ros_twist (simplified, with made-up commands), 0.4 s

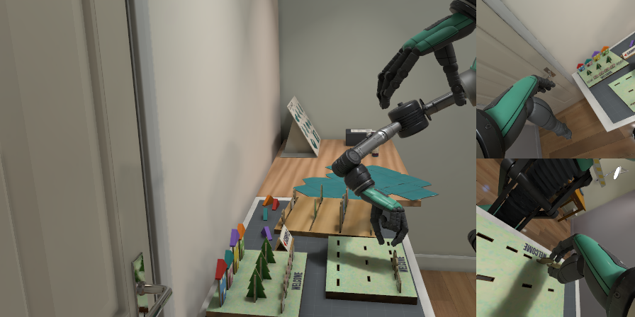R 354 84 99, 0 29 -96, -97 22 7, 16, tips 15 31 124, 24 62 126, 6 62 126, -10 41 64, -21 39 59. L 348 431 506, 0 0 -100, -100 -1 0, 96, tips 15 12 123, 21 -106 124, 4 -106 125, -13 -107 122, -28 -104 102. Base. Camera 485 1252 621, 20 -95 -25, -98 -20 -4

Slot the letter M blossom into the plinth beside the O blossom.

right_twist: {linear: {x: 0.105, y: -0.091, z: 0.027}, angular: {x: -0.01, y: 0.00, z: -1.10}}
right_gripper: {position: 0.016}
right_thumb: {thumb_x: 0.000, thumb_y: 0.000, thumb_z: 0.000}
right_index: {index_x: 0.000, index_y: 0.000, index_z: 0.000}
right_middle: {middle_x: 0.000, middle_y: 0.000, middle_z: 0.000}
right_ring: {ring_x: 0.000, ring_y: -0.003, ring_z: 0.003}
right_little: {little_x: 0.000, little_y: 0.000, little_z: 0.000}
left_twist: {linear: {x: 0.000, y: 0.000, z: 0.000}, angular: {x: 0.00, y: 0.00, z: 0.00}}
left_gripper: {position: 0.096}
left_thumb: {thumb_x: 0.000, thumb_y: 0.000, thumb_z: 0.000}
left_index: {index_x: 0.000, index_y: 0.000, index_z: 0.000}
left_middle: {middle_x: 0.000, middle_y: 0.000, middle_z: 0.000}
left_ring: {ring_x: 0.000, ring_y: 0.000, ring_z: 0.000}
left_little: {little_x: 0.000, little_y: 0.000, little_z: 0.000}
cmd_vel: {linear: {x: 0.000, y: 0.000}, angular: {z: 0.000}}
